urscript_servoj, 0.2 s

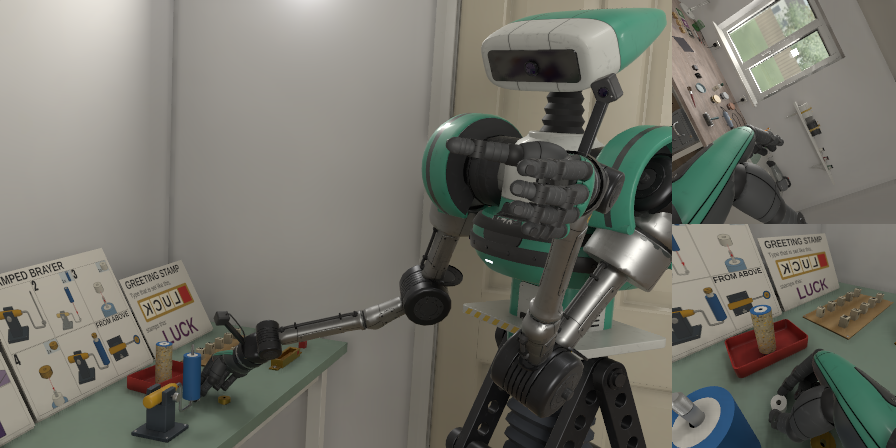R joints -7 22 24 71 -21 -38 116, 369 -636 16, 61 -14 -78, -25 -97 -1, 9, tips 15 28 125, 15 61 126, 7 44 74, -10 40 66, -21 39 60. L joints 30 -11 28 136 -11 -64 84, 475 420 608, 98 -9 15, -11 -98 14, 96, tips 15 12 123, 21 -106 124, 4 -106 125, -13 -107 122, -28 -104 102. Torso joints 437. Base. Camera 945 1005 658, -47 -87 -15, -88 47 5
servoj([-0.1287, 0.3828, 0.4156, 1.2396, -0.3719, -0.6688, 2.0179]) # right
rq_move(230) # right
set_thumb([0.015, 0.028, 0.125]) # right
set_index([0.015, 0.061, 0.126]) # right
set_middle([0.007, 0.044, 0.074]) # right
set_ring([-0.010, 0.040, 0.066]) # right
set_little([-0.021, 0.039, 0.060]) # right
servoj([0.5193, -0.1887, 0.4801, 2.3781, -0.1847, -1.1090, 1.4615]) # left
rq_move(0) # left
set_thumb([0.015, 0.012, 0.123]) # left
set_index([0.021, -0.106, 0.124]) # left
set_middle([0.004, -0.106, 0.125]) # left
set_ring([-0.013, -0.107, 0.122]) # left
set_little([-0.028, -0.104, 0.102]) # left
set_torso([0.437])
set_base([0.000, 0.000, 0.0000])

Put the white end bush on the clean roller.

servoj([-0.1283, 0.3828, 0.4153, 1.2385, -0.3721, -0.6685, 2.0180]) # right
rq_move(255) # right
set_thumb([0.016, 0.036, 0.123]) # right
set_index([0.017, 0.053, 0.123]) # right
set_middle([0.007, 0.044, 0.072]) # right
set_ring([-0.010, 0.040, 0.064]) # right
set_little([-0.021, 0.039, 0.058]) # right
set_base([0.000, 0.000, 0.0001])
